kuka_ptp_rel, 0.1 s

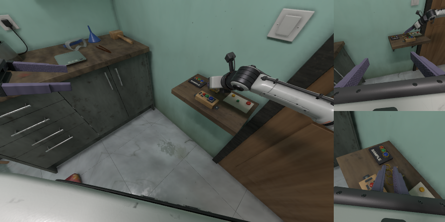R joints 77 37 -82 94 38 -59 -125, 683 -137 76, 76 13 -63, 21 -98 5, 21. L joints -28 58 62 112 121 -75 140, 403 401 234, 67 -65 -36, -69 -72 4, 128. Torso joints 332. Camera 146 14 437, 64 12 -76, 18 -98 0

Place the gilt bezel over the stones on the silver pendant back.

R: PTP_REL {A1 0.40, A2 1.70, A3 -0.01, A4 1.20, A5 4.10, A6 1.80, A7 -4.29}
R: GRIP(11.2)
